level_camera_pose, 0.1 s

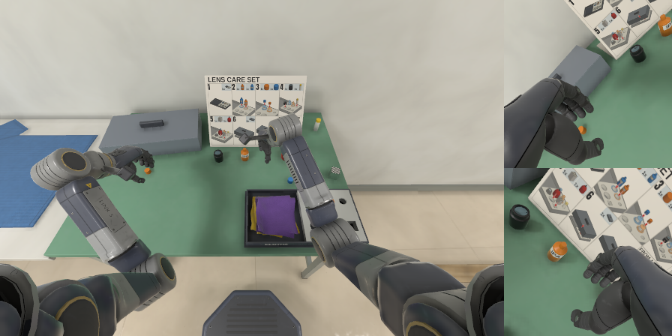R 48 540 493, 1 100 -1, -21 1 98, 49, tips 15 15 124, 21 79 125, 4 79 126, -13 79 122, -28 82 109. L -338 496 375, 2 99 14, -17 14 -98, 40, tips 15 -19 124, 21 -74 125, 4 -74 125, -12 -75 122, -28 -77 109. Base. Head 0 52. Camera 1499, 0 79 62, 100 0 0
R512635373501600499479501598049t500500500i500500500m500500500r500500500l500500500 L415624344502599514483514402040t500500500i500500500m500500500r500500500l500500500 B500500500 E500500

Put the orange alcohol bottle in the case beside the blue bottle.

R506636378501600499479501598049 L415624344502599514483514402039r500499500l500499500 E500499
